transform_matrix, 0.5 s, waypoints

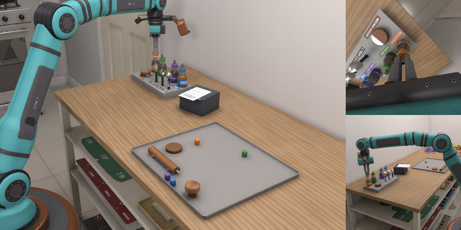R 755 502 136, 0 0 -100, 33 95 0, 8. Base. Camera 275 -1255 680, 28 86 -44, 95 -30 0
matrix: -0.945 0.326 0.001 0.755 0.326 0.945 -0.004 0.502 -0.002 -0.004 -1.000 0.136; gripper: 0.008
base: 0.000 0.000 0.000

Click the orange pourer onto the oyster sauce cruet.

matrix: -0.945 0.326 0.002 0.755 0.326 0.945 -0.004 0.502 -0.003 -0.004 -1.000 0.124; gripper: 0.000
